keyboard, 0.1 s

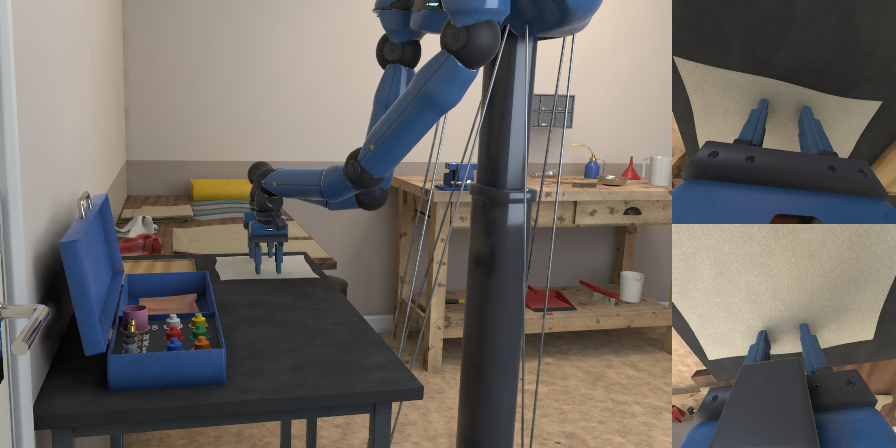R -201 438 1909, 0 100 0, -97 0 -23, 42. L -163 438 1733, 0 100 0, -97 0 -24, 42. Base. Camera 455, 1 18 98, 100 -3 0

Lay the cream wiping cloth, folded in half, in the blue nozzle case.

R> f1 L> f1
